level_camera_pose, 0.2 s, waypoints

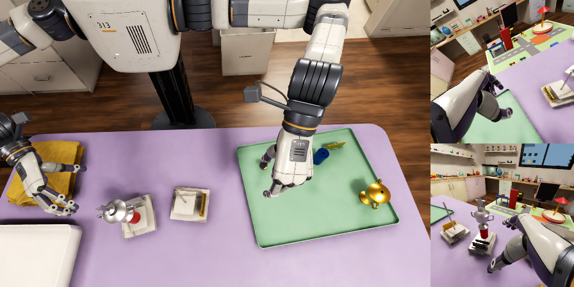R -399 539 148, 61 79 -5, 19 -21 -96, 96, tips 15 -12 123, 21 106 124, 4 106 125, -13 107 122, -28 104 102. L 85 465 141, -26 97 -2, -2 2 100, 33, tips 15 -14 124, 15 -79 126, 6 -44 74, -10 -40 66, -22 -39 59. Base. Camera 700, -5 89 44, 100 6 0
R400635287561579495519479404096t500500500i500500500m500500500r500500500l500500500 L521616285474597498498502600033t500500500i500500500m500500500r500500500l500500500 B500500500

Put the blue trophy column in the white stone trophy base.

L536622292466594497494501600033m500500499
